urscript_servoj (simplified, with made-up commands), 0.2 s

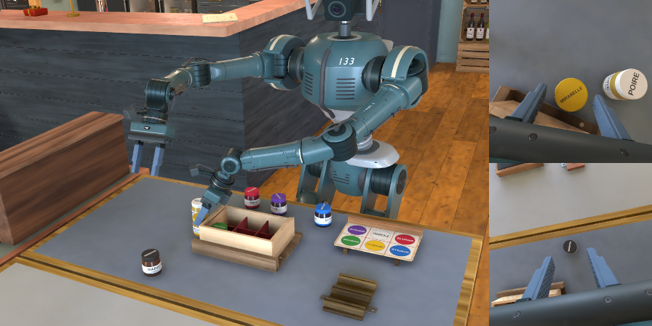R joints 91 27 -84 57 -101 67 17, 705 -194 278, 49 13 -86, 24 -97 0, 50. L joints 68 -9 -90 53 -109 49 -2, 525 -186 63, 22 -45 -86, -91 -42 0, 69. Torso joints 443. Base. Camera 1511 840 840, -70 -60 -40, -63 77 -5
right: servoj([1.5930, 0.4705, -1.4646, 0.9941, -1.7630, 1.1702, 0.2983])
right: rq_move(139)
left: servoj([1.1858, -0.1496, -1.5739, 0.9237, -1.8962, 0.8619, -0.0380])
left: rq_move(96)
set_torso([0.443])
set_base([0.000, 0.000, 0.0000])

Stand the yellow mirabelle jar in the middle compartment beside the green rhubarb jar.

left: servoj([1.1862, -0.1488, -1.5755, 0.9257, -1.9009, 0.8614, -0.0264])
left: rq_move(171)
